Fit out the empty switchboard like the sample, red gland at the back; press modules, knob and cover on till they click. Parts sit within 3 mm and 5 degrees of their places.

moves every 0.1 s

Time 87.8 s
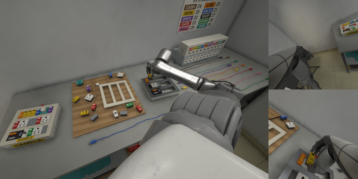C546 R527637420500600500471500596040t514522634i526579635m507579635r488547560e597598334 L342585172500600500580500440104t509510633i525388635m506387635r489387631e429493118 E448546

R500511501492500499500t501528492i498486497m499487496
R500513501493500498500t501529492i498484497m499485496
R500512501495500498500t501528492r500501499
R500507500497500499500t501528492
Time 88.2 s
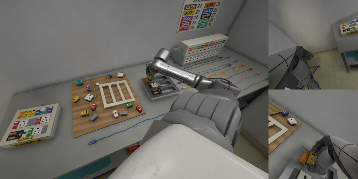C546 R527642420503600491471510595039t514523634i525578636m507579636r488546561e595597338 L342585172500600500580500440104t509510633i525388635m506387635r489387631e429493118 E448546

R500504500t501526493i499487497m500488496
R500503500t500522495i499489498m500490497
R500503501501500501500t500519496i499490498m500491498
R501505499504500501500t500517496i499491498m499492498
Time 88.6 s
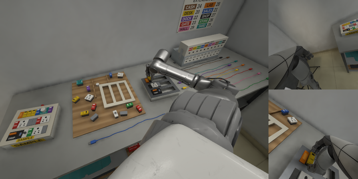C546 R526644421503599490471511595039t514523634i525578636m507579636r488547560e594597338 L342585172500600500580500440104t509510633i525388635m506387635r489387631e429493118 E448546

R502506496507500502500t499515497i499492498m499493498
R502507495508500502500t499514497i500493498m500494498
R501507495506500502500t500517497i500492499m500493498
R501507497t500522495i499489498m500490497
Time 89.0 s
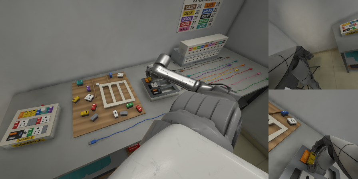C546 R526645421500600499471501596040t514522634i526579635m507579635r488547560e595602333 L342585172500600500580500440104t509510633i525388635m506387635r489387631e429493119 E448546

Rt501527493i498486497m499487496
Rt501526493
Rt501526493
Rt500520495i499490498m500490497
R501500498t500507499i500496499m500497499
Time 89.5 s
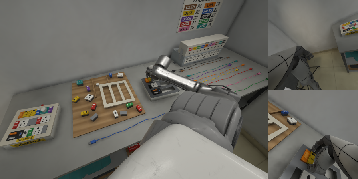C546 R527646420500600500471500596039t514523634i525579635m507579635r488547560e596602332 L342585172500600500580500440104t509510633i525388635m506387635r489387631e429493118 E448546

R501498498t500499500i500501500m500501500
R501497498
R501494498t500499500
R501485498501500500500t500499500i500501500m500500499
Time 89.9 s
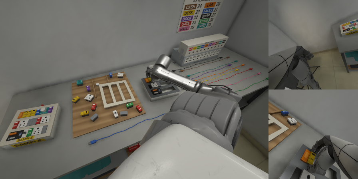C546 R527646420500600499471501596043t514522634i525581636m507581636r488547560e596602332 L342585172500600500580500440104t509510633i525388635m506387635r489387631e429493118 E448546

R500477500502500501500t500497500i500502500m500502500
R495481510502500501500t499494500i500506500m500506500r500499503
R491491521503500501500t499491500i500508500m500509500r501497507
R488498526t498490500i500510500m500510500r501497507
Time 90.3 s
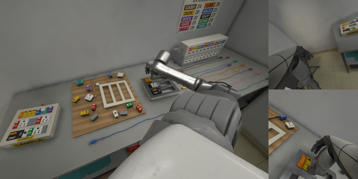C546 R525639424499600502471497596055t513516634i525587636m507587635r489545563e594600336 L342585172500600500580500440104t509510633i525388635m506387635r489387631e429493118 E447546

R489501524502500501500t498489500i500510500m500510500r500498507
R493503516t499493500
R497505508r500500503
R500507501501500500500
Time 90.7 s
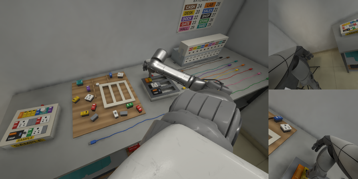C546 R522640431498600503471496596074t511506634i525596636m507596635r489543570e590601340 L342585172500600500580500440104t509510633i525388635m506387635r489387631e429493118 E448546

R500509499
R501510499
R501513499
R501517499
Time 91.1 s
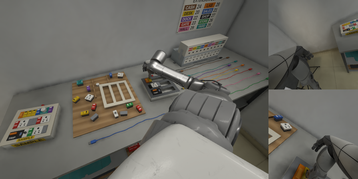C546 R521643432499600504471496595076t511504634i525596636m507597635r489544571e589602341 L342585172500600500580500440104t509510633i525388635m506387635r489387631e429493119 E448546

R501520499
hold
R502515499
R502515499t500502501
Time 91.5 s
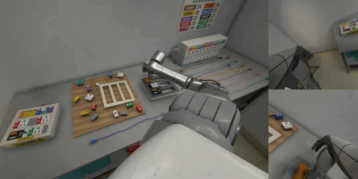C546 R521644433499600502470498595076t511504633i525596636m507597635r489543571e588602342 L342585173500600500580500440104t509510633i525388635m506387635r489387631e429493119 E448546

hold
R502513499t500503501
R502505499
R502495499503500502500
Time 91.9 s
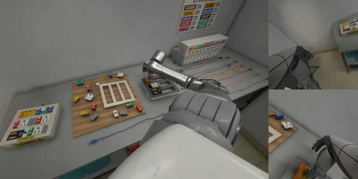C546 R521644432500600502470498595075t511505634i525596636m507597635r489543571e588602341 L342585172500600500580500440104t509510633i525388635m506387635r489387631e429493119 E448546

R500489500503495502500
R498485498503490501500
R494486495502485501500t500499500
R489488493501482500500
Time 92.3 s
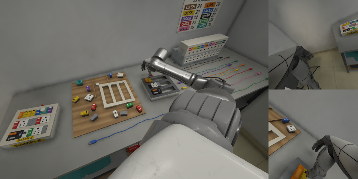C546 R519639431498600504456495589074t511507634i525596636m507597635r489544571e591598341 L342585172500600500580500440104t509510633i525388635m506387635r489387631e429493118 E448546

R483492491500480500500
R477494490500480500500
R472494488499480501500
R468494485499480501500
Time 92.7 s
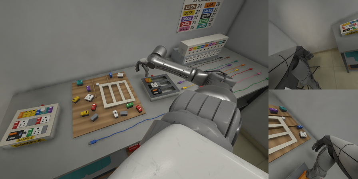C546 R509637426497600503432496573074t511506634i525596636m507597635r489544571e592591344 L342585172500600500580500440104t509510633i525388635m506387635r489387631e429493118 E448546

R464494482499480500500
R460495481500480500500
R457495480500480500500
R454496479499480500500
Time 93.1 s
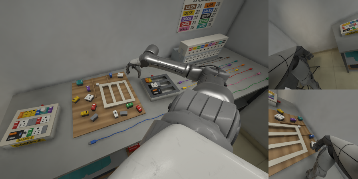C546 R493635419497600502414497551074t511506634i525596636m507597635r489544571e586588351 L342585172500600500580500440104t509510633i525388635m506387635r489387631e429493118 E448546

R451496478499480500500
R449496477500480501500
R449497476500481501500
R449498475499481500500
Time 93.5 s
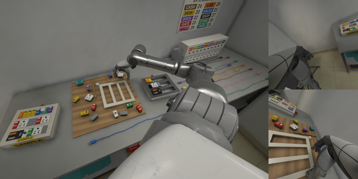C546 R475635410497600501404497529074t511506634i525596636m507597635r489544571e575589358 L342585172500600500580500440104t509510633i525388635m506387635r489387631e429493118 E448546

R448498476499481500500
R447498476500481500500
R448499476500481501500
R449500475500481501500
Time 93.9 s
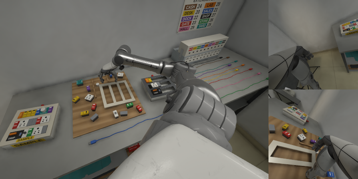C546 R451635399498600500400498499074t511506634i525596636m507597635r489544571e558592365 L342585172500600500580500440104t509510633i525388635m506387635r489387631e430493118 E448546

R449500476500481500500
R449500476500481500500
R450500477500481500500
R452501478500480500500
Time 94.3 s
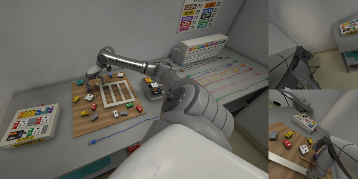C546 R430635390499600499404499471074t511506634i525596636m507597635r489544571e537595369 L342585172500600500580500440104t509510633i525388635m506387635r489387631e430493118 E448546

R454502479500480500500
R457502480500481501500
R460503481500481501500
R464503482500480500500
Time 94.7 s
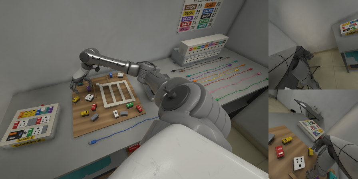C546 R412637382499600498416498446074t511506634i525596636m507597635r489544571e516595369 L343585172500600500580500440104t509510633i525388635m506387635r489387631e430493118 E448546

R467504484501480500500
R471504486501480500500
R476505489501481500500
R482505491500481500500
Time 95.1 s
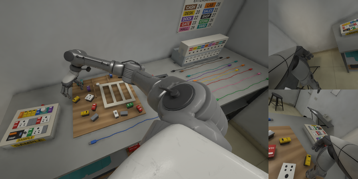C546 R401639377500600499434499424074t511506634i525596636m507597635r489544571e497592365 L343585172500600500580500440104t509510633i525388635m506387635r489387631e430493118 E448546

R488505494500483500500
R493505496500485500500
R497504498501489500500
R500502499501492501500
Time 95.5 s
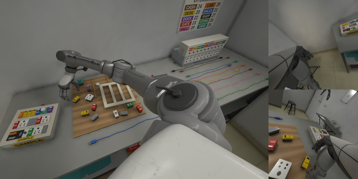C546 R397641375500600499451499413074t511506634i525596636m507597635r489544571e485588362 L343585172500600500580500440104t509510633i525388635m506387635r489387631e431493118 E448546

hold
R502499500500499500500
hold
hold
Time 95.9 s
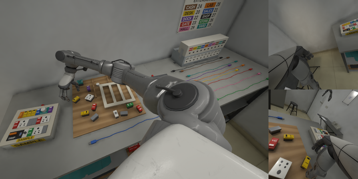C546 R397642375500600499453499412074t511506634i525596636m507597635r489544571e484588361 L343585172500600500580500440104t509510633i525388635m506387635r489387631e430493118 E448546

hold
hold
R502499500
R503499501
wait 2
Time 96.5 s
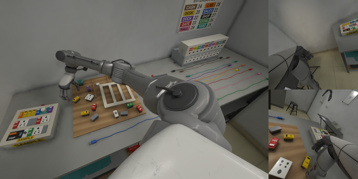C546 R398642375500600500452500412074t511506634i525596636m507597635r489544571e484588362 L343585172500600500580500440104t509510633i525388635m506387635r489387631e430493118 E448546

hold
R501509499t500501500i500497500m500496500
R501519499501501500500t501505500i500494500m500493500
R501524499t501508500i500491500m500490500
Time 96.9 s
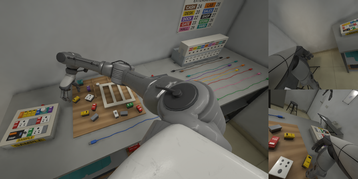C546 R398645375500600500452500412069t511507634i525593636m507593635r489544571e484589361 L343585172500600500580500440104t509510633i525388635m506387635r489387631e430493118 E448546

R501521499t502509500i500490500m500490500
R502515500t502509500i500489500m500489500
R502508500t502509500i500490500m500495500
R502503500t501509500i500495500m500495500
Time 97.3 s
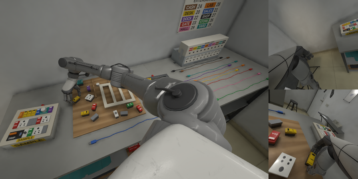C546 R398652375500600500452500412045t513519634i525580636m507581635r489544571e483592359 L343585172500600500580500440104t509510633i525388635m506387635r489387631e430493118 E448546

Rt501503500i500497500m500496500
Rt500501499m500499499
Rt500505499i500495499m500497499r500500498
Rt500511498i499494499m500496499r500500497
Rt500510498r500500497
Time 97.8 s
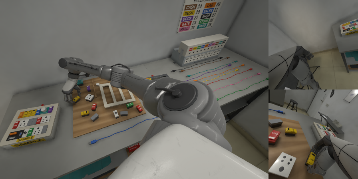C546 R398652375500600500452500412041t514521634i526578635m507579635r489544569e483592359 L343585172500600500580500440104t509510633i525388635m506387635r489387631e430493118 E448546

Rt501512498i499493499m500495499r500500497
Rt501511499m500494499r500500497
R501498499t500511499r500500497
R501489499t500512498r500501497
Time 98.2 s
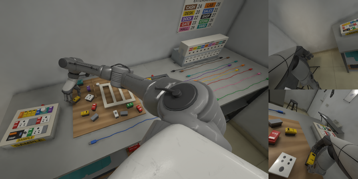C546 R398652375500600500452500412041t514521634i525577636m507578635r489544565e483592359 L343585172500600500580500440104t509510633i525388635m506387635r489387631e430493118 E448546

R501480500500501500500t501512498r500501497
R502472500500503500500t501512498r500501497
R504471501500506500500t501512498
R507477502500511500500t501512498r500501498
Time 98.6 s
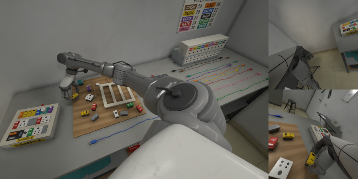C546 R398643375500600501448501415040t514521634i525577636m507578635r489545562e486590362 L343585172500600500580500440104t509510633i525388635m506387635r489387631e431493118 E448546

R511485504500516500500t500512498
R517491505499519500500t500512498r500502499
R523492507499520501500t500512498e540508511
R528493509500519501500t500512498
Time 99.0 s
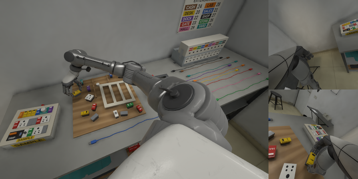C546 R404638377500600500428501430040t514521634i525577636m507578635r489547560e500593366 L343585172500600500580500440104t509510633i525388635m506387635r489387631e430493118 E448546

R532493510500519501500t500512498
R536494511499519500500t500512498
R541494513499519500500t500512498
R545495515500519500500t500512498
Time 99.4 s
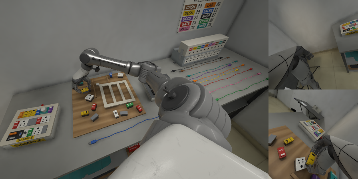C546 R418636382500600500412500452040t514521634i525577636m507578635r489547560e520595369 L343585172500600500580500440104t509510633i525388635m506387635r489387631e430493118 E448546

R547495516500519500500t500512498
R550495517500519500500t500512498
R552496517500519500500t500512498
R553497517500518500500t500512498i500493499
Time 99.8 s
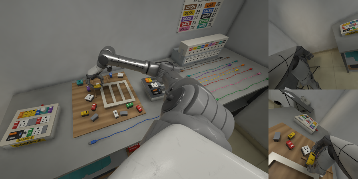C546 R437634389500600501402500478040t514521634i525577636m507578635r489547560e543594368 L343585172500600500580500440104t509510633i525388635m506387635r489387631e430493118 E448546

R553497517500518500500t500512498
R552497517500517500500t500512498
R553498517499517500500t500512498
R553499517499517499500t500512498
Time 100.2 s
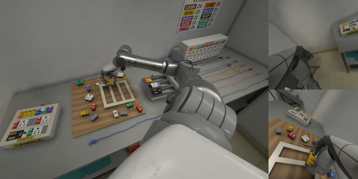C546 R458633396499600500400499503040t514521634i526577636m507578635r489547560e565589364 L342585172500600500580500440104t509510633i525388635m506387635r489387631e430493118 E448546

R553499518500517499500t500512498
R553499517500517499500t500512498
R553499517500518500500t501512498
R553500517500518500500t501512498
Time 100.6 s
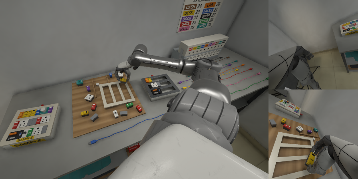C546 R480633404499600500404499528040t514521634i526577636m507578635r489547560e582582357 L342585172500600500580500440104t509510633i525388635m506387635r489387631e429493118 E448546

R553500517501518499500t501512498e531494478
R552501517500519499500t501512498
R551501516500519499500t501512498
R549502516500519499500t501512498
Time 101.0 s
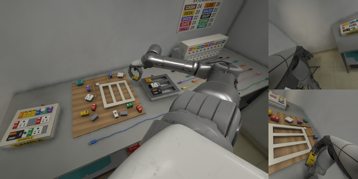C546 R501633411499600500414500552040t514521634i526577636m507578635r489547560e594581347 L342585172500600500580500440104t509510633i525388635m506387635r489387631e429493118 E448546

R547502515501519499500t501512498
R543502514500519500500t501512498
R539502512500519500500
R535503511500519499500
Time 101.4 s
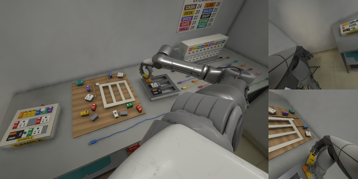C546 R519634417499600500431499573040t514521634i526577636m507578635r489547560e601583339 L342585172500600500580500440104t509510633i525388635m506387635r489387631e429493118 E448546

R531504509500519499500
R525504508500520499500
R521504506501519499500
R514504504501517499500
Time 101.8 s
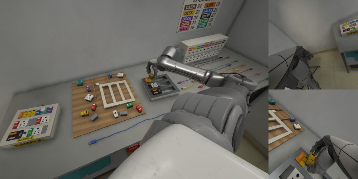C546 R530635421500600500454500589040t514521634i526577636m507578635r489547560e603588334 L342585172500600500580500440104t509510633i525388635m506387635r489387631e429493118 E448546

R509503502500515500500
R504502501500511500500
R502501500500508500500
hold
